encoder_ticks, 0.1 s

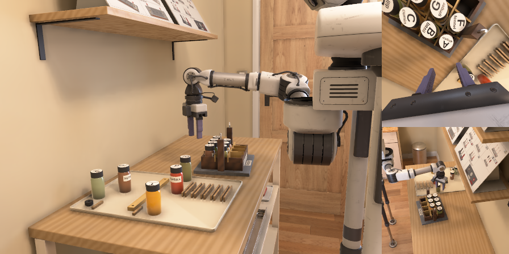R joints 85 107 -84 89 -73 96 -44, 660 -338 156, 0 0 -100, -76 65 0, 52. Torso joints 624. Base. Camera 249 817 422, 34 -92 -19, -94 -34 -4
3020,3262,1093,3064,1216,3143,1551,52,624,0,0,2048

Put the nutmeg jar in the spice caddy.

2961,3272,1086,3072,1227,3132,1617,52,625,0,0,2048
